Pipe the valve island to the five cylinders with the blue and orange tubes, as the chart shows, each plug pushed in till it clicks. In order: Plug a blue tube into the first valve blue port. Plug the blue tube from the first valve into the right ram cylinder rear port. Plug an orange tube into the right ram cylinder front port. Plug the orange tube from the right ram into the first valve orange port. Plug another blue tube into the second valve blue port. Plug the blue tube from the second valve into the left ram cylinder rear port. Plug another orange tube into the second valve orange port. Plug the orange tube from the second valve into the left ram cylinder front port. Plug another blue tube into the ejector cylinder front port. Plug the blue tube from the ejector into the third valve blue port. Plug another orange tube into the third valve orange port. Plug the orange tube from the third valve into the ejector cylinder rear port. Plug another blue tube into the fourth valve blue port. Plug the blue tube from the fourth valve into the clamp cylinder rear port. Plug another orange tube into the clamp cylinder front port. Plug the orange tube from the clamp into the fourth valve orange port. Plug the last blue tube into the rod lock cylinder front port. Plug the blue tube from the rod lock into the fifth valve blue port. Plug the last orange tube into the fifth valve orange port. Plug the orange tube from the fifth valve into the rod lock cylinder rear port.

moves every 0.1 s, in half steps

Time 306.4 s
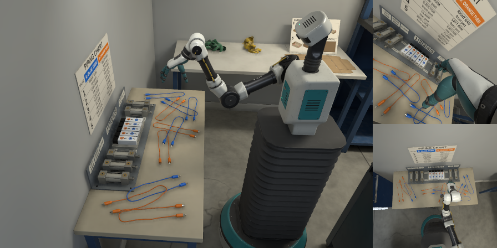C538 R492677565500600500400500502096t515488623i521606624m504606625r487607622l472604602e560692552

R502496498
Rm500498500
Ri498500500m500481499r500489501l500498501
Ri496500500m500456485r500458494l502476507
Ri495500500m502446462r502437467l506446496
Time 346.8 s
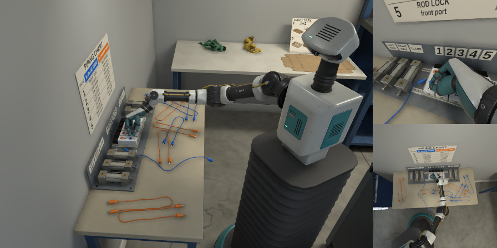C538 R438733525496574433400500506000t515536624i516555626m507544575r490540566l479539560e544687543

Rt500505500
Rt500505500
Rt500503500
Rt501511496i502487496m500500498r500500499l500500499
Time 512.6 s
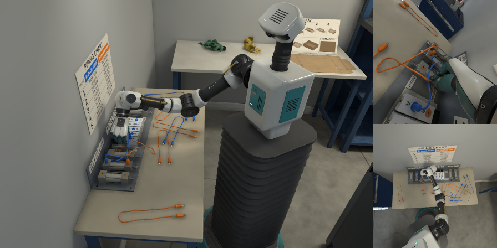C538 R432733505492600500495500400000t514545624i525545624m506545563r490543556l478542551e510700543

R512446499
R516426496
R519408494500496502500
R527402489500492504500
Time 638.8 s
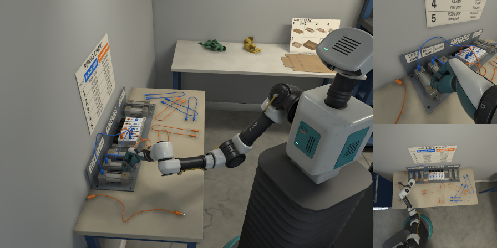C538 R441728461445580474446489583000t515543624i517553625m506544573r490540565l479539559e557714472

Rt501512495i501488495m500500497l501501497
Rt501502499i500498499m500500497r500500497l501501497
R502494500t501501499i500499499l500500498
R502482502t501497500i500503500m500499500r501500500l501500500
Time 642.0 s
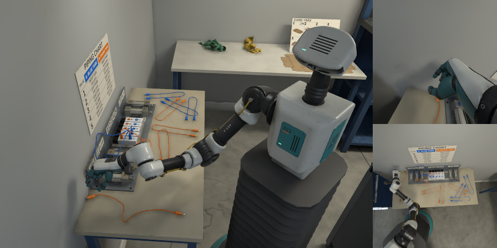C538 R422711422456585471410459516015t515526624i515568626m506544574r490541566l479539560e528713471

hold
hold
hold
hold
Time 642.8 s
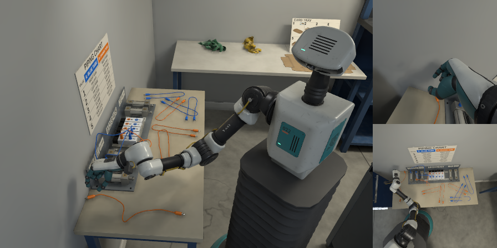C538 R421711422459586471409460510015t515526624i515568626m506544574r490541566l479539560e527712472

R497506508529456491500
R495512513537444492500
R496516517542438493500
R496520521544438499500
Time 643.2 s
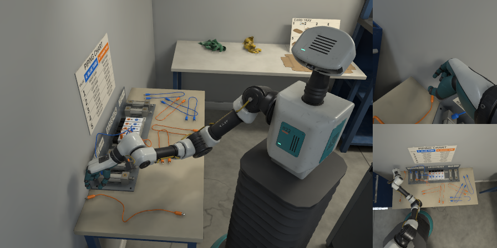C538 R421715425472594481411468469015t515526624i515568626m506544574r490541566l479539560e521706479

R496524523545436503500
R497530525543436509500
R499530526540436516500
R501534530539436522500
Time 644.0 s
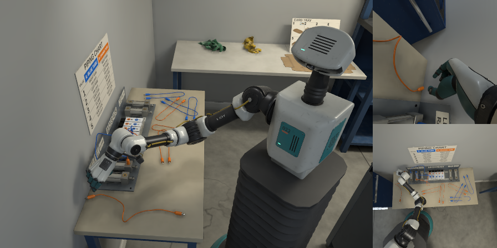C538 R418728436453588504476491403015t515526624i515568626m506544574r490541566l479539560e516700491

R497536525518442536500
R490538519513454529500
R485538512508468521500
R482532504503484512500
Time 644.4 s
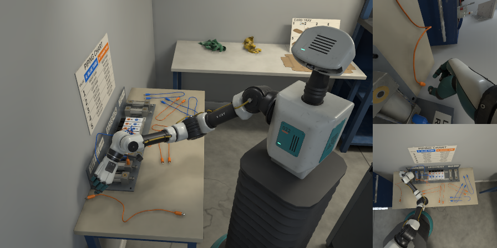C538 R415736440436577494509500400015t515526624i515568626m506544574r490541566l479539560e516698495

R486524500
R494512499500498502500
hold
hold
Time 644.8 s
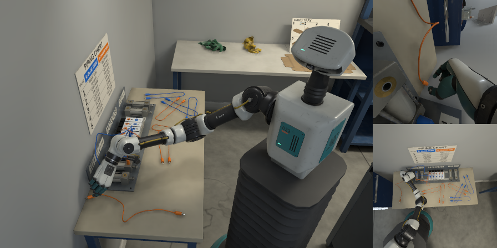C538 R413740440435575492512500401015t515526624i515568626m506544574r490541566l479539560e515698492

hold
hold
R492504497
R481514496500500498500
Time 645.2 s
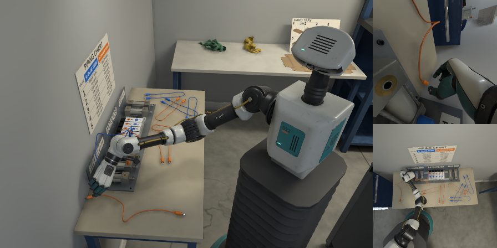C538 R412741440435575492512500401015t515526624i515568626m506544574r490541566l479539560e515698491

R477522494
R479524496
R488522497
R496518496
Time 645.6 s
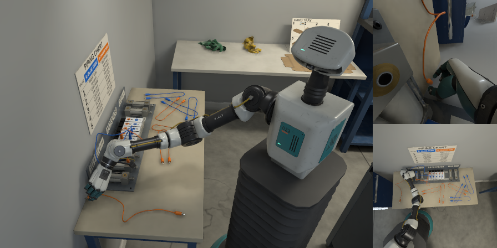C538 R408746439435576492512500401015t515526624i515568626m506544574r490541566l479539560e511696483

R502514500
R504510500
hold
hold
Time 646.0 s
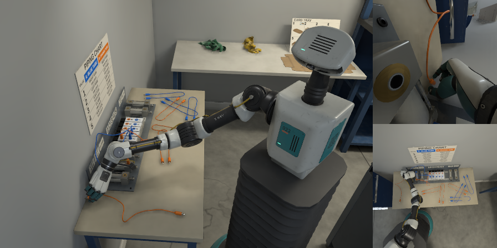C538 R408748439435576492512500401015t515526624i515568626m506544574r490541566l479539560e511696482

hold
Rt500504500i500495500
R504496500
Rt501504500i501494500
Rt500504500i501492499
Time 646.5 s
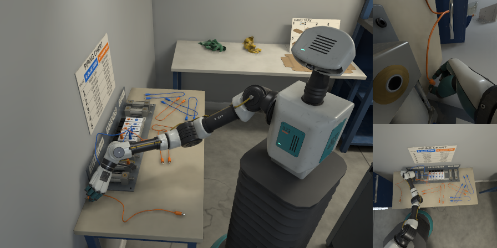C538 R408748439435576492512500401008t515531624i515563626m506544574r490541566l479539560e511696482

Rt500503500i501492499
Rt500503500i501493499
Rt500499500i500498500
Rt501507498i501492497m500500499r500500499l500500499
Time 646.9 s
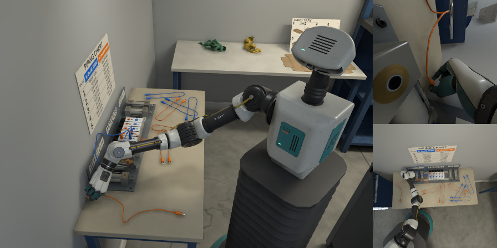C538 R408748439435576492512500401005t515532624i516559626m506544574r490541566l479539560e511696482

Rt502515495i503485494m500500497r500500497l500500497
R502498500t502520493i503481492l501500497
Ri503483493m500500497r500500497
Ri503482493m500500497r500500497l501501498
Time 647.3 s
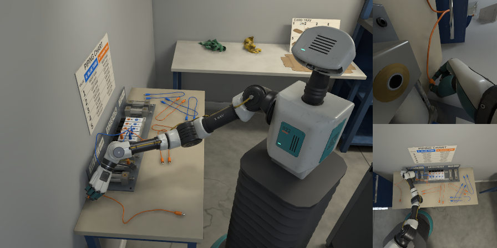C538 R408748439435576492512500401002t515534624i516557625m506544571r490541562l479540556e511696482

Rm500500497l500500498
Rm500500497r500500497l500500498
Rm500500497l500500498
Rm500500497r500501497l500501498
R506492499
R510482499m500500497l500501498
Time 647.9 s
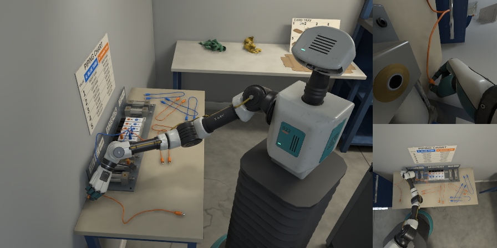C538 R408748439435576492512500401002t515534624i516557625m507544566r490541558l479541553e511696482

R518462500t502515495i503485494r499501498
R528440499t501509498i502491497m500501497
R542428497t501507498i501493497r500501499l500501499
R556424496r500501499
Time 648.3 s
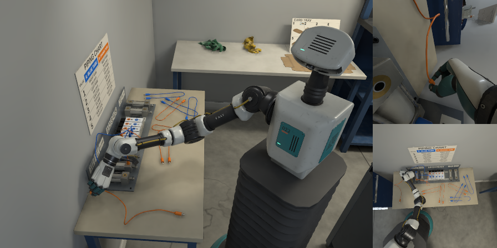C538 R412739439435576492512500401003t515533624i516557625m507545563r490542556l478542551e515698491

R566426495t501510497i501491497
R570430494500502500500t501512496i502488496
R574434492501502492500t501513496i503486495
R573434490502504480500t501515495i503484494
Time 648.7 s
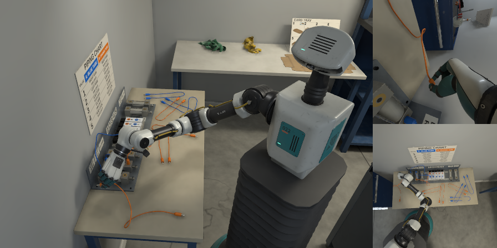C538 R426725438436577493511500401003t516534624i516558625m507545562r490543555l478542551e520695506

R571434490504506461500t501517494i503483493
R567436491504508441500t501518494i502482493
R562440493504508425500i502481492
R558446498505508417500
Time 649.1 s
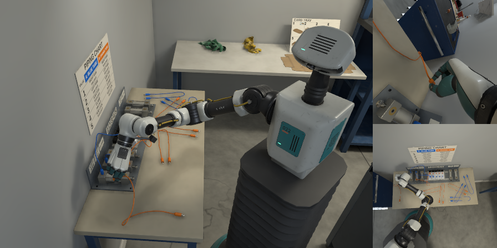C538 R441714437466594498506500400002t515535624i516557625m507545562r490543555l478542551e514688508

R557458504505508417500
R559470508503508415500
R560480513501506415500
R562488519499506416500
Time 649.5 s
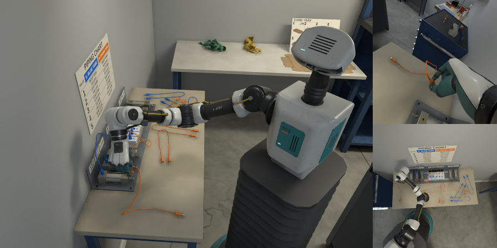C538 R454709439522598500500500400002t515535624i516557625m507545562r490543555l478542551e508685498

R569494525497508418500
R576500530497508422500
R576502532497506436500
R570502529497504454500
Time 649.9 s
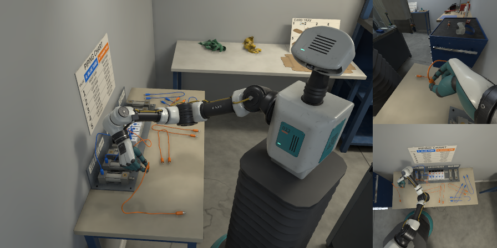C538 R469708444567574497495500400002t515535624i516557625m507545562r490543555l478542551e508684502

R555498522499502474500
R540498514499500488500
R523496508500500496500t501515495i503484494
Rt501509498i502490497
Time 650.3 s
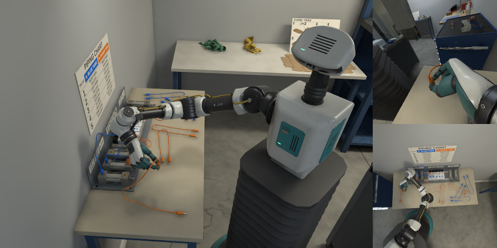C538 R478708447575566496495500400002t515535624i516557625m507545562r490543555l478542551e512681510

Rt500507498i501492497
R502498498
hold
hold
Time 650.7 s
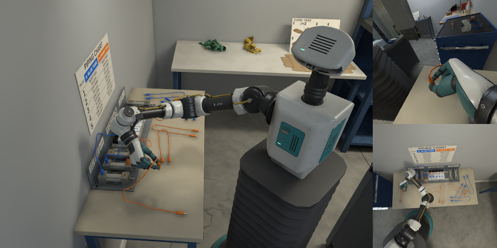C538 R478708447576565496494500400003t515534624i516558625m507545562r490543555l478542551e512681510

hold
hold
hold
hold
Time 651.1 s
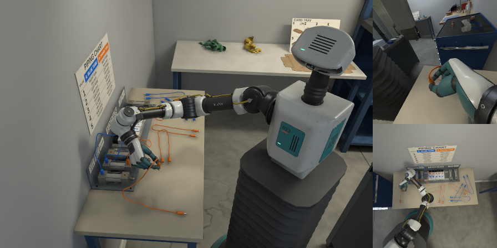C538 R478708447575565496494500400003t515534624i516558625m507545562r490543555l478542551e512681510

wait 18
B499499500
B497496500
B495492500
B492487500
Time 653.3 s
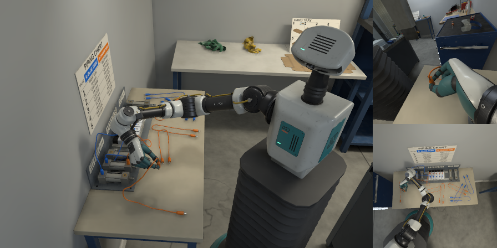C538 R478708449575566496495501400003t515534624i516558625m507545562r490543555l478542551e511681512

B489483500
B486480500
B484476499
B481473499
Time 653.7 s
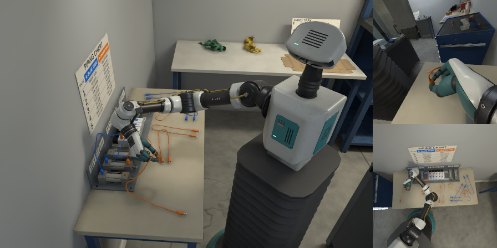C538 R476708459576565496494500400003t515534624i516558625m507545562r490543555l478542551e510681522

B480470500
B479469500
B477467500
B476465499
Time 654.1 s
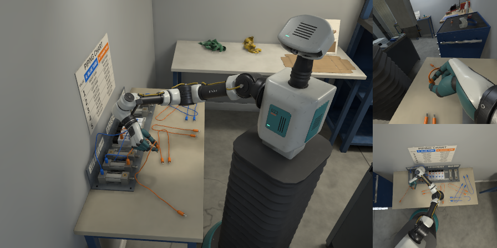C538 R474708475576565496494500400003t515534624i516558625m507545562r490543555l478542551e508681538

B476465499
B476464499
B476464500
B477465500
